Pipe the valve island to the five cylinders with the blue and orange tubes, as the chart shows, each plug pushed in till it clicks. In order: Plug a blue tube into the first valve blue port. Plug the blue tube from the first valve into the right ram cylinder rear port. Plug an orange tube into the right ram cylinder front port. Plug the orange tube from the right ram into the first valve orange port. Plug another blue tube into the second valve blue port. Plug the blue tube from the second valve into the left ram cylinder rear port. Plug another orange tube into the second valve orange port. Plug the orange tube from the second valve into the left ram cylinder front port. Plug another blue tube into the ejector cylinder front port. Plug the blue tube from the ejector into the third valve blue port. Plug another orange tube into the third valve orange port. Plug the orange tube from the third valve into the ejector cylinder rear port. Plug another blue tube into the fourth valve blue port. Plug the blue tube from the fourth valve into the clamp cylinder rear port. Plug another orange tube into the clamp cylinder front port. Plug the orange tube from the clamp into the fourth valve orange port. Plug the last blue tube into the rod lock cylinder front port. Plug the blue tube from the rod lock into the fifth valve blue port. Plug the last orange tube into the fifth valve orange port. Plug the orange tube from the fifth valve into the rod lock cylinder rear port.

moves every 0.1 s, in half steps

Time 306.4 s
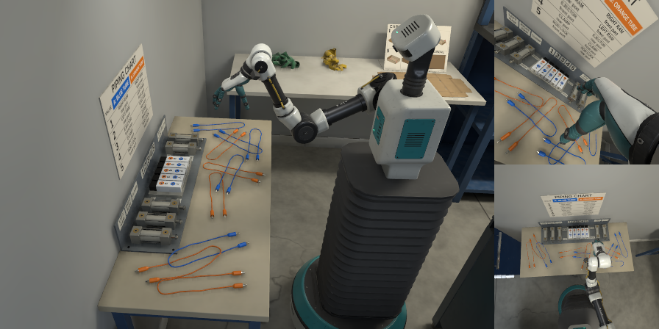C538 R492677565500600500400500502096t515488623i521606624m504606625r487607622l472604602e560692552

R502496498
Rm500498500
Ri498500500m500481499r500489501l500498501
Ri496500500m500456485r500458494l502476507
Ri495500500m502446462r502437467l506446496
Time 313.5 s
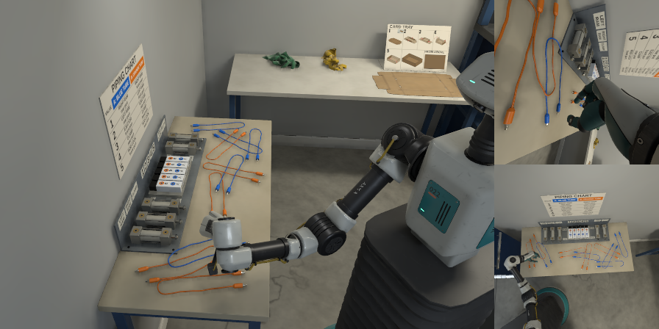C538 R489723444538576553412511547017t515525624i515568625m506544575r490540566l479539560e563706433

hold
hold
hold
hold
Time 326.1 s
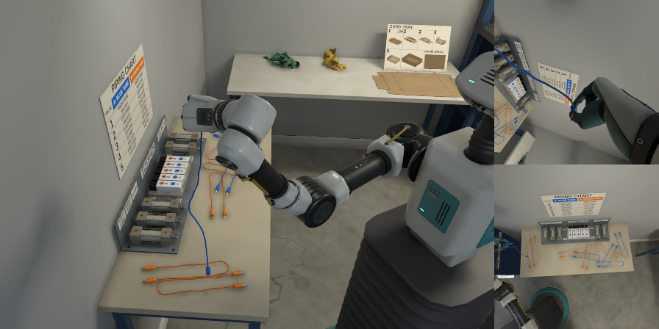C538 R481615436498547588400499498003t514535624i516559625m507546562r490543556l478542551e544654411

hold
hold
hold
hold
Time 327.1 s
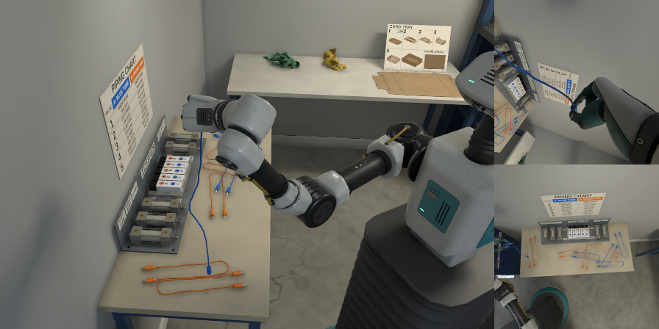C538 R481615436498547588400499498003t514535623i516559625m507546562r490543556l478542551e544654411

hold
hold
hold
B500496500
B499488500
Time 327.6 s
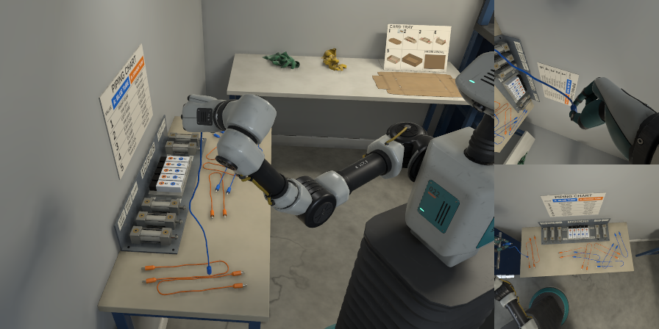C538 R481614436498547588400499498003t514535623i516559625m507546562r490543556l478542551e544654411

B497477501
B496468501
R500500514 B495460501
Rt502507498 B495456501
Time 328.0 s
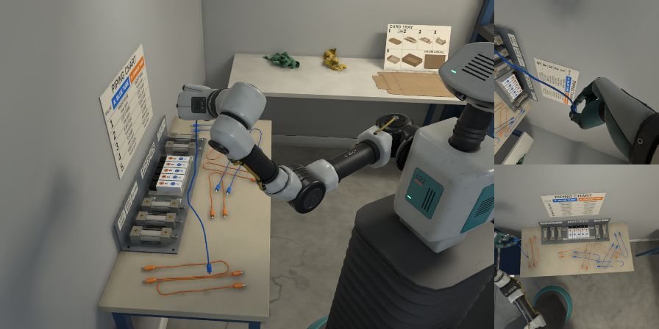C538 R476615450498547588400499498003t514535624i516559625m507546562r490543556l478542551e540654423

B494453502
B494453502
B495455501
B496460501
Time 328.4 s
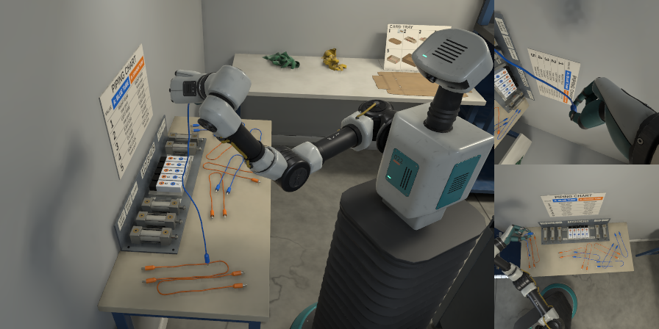C538 R469615469498547588400499498003t515535624i516559625m507546562r490543556l478542551e533654441

B496467501
B497476501
B498487500
hold
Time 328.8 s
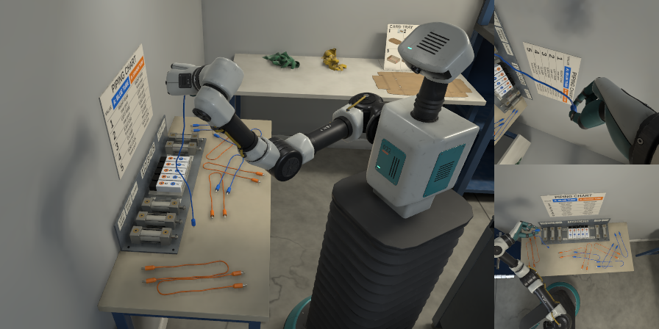C538 R465615477497547588400499497003t515535624i516559625m507546562r490543556l478542551e530654450

hold
hold
hold
hold
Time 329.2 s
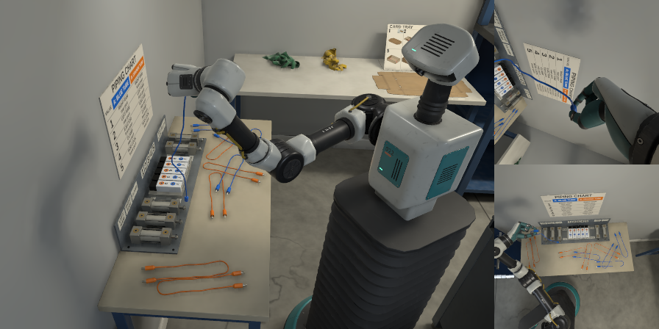C538 R466615475497547588400499497003t515535624i516559625m507546562r490543556l478542551e530654451

hold
hold
hold
hold
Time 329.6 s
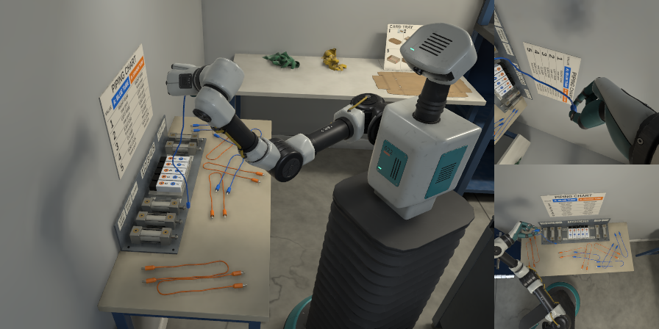C538 R466615476497547588400499497003t515535624i516559625m507546562r490543556l478542551e530654451

hold
hold
hold
hold
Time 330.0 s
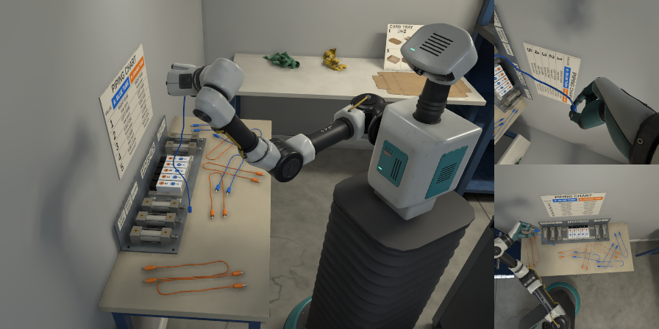C538 R466615476497547588400499497003t515535624i516559625m507546562r490543556l478542551e529654451

hold
hold
hold
hold
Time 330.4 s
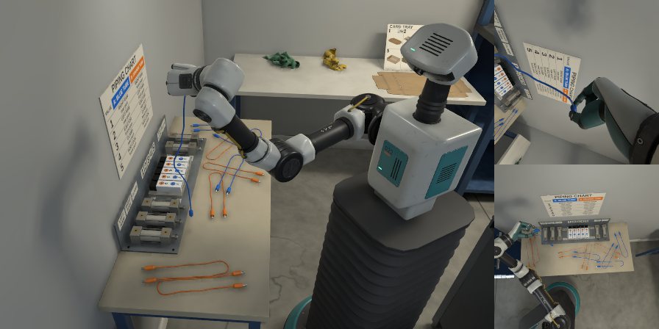C538 R466615476497547588400499497003t515535624i516559625m507546562r490543556l478542551e530654451

R510498503
R519498508
R536500518
R551500527
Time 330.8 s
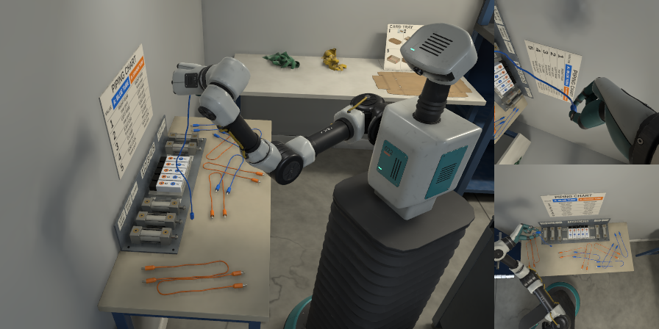C538 R470615479497547588400499497003t515535624i516559625m507546562r490543556l478542551e530656451

R569502539
R584502547
R599504555t501508498i501491497
R605504561t502511497i502489496
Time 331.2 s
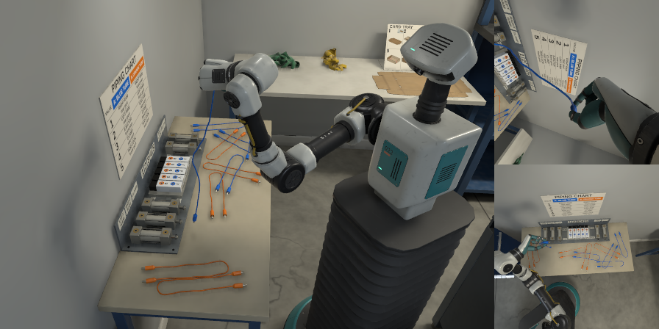C538 R487617489497547588400499497003t515535624i516559625m507546562r490543556l478542551e532663451

R608506563t501513496i502487495
R604512563t502515495i503485494
R579532562t502517494i503483493
R545558559t502519493i503482492
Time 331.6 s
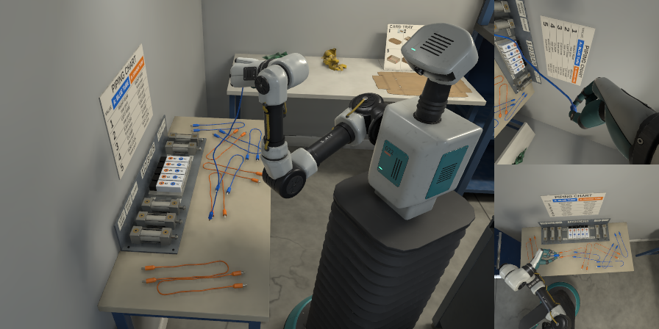C538 R504622501496547588400499497002t515535624i516558624m507546562r490543556l478542551e533670452

R495580545
R457590531i503482493
R436596519t502516495i502486495
R432596518t503519493i503484493
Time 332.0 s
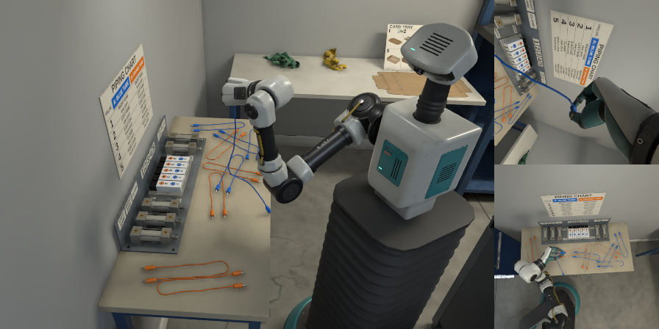C538 R495641508498547588400500497002t515535624i516558625m507546562r490543556l478542551e535687465

R431594516i503482493
R432594518t503519493
R430596518i503483493
R428594518498500500500
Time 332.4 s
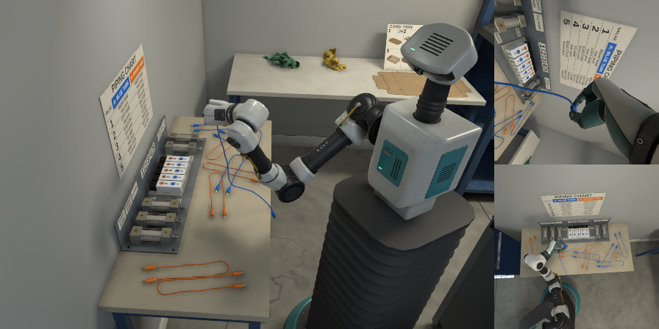C538 R481660512498547588400500498002t515535624i516558625m507546562r490543556l478542551e540701481

R426590518488498501500
R424584521474498503500
R426576522450498504500
R428568526432498504500
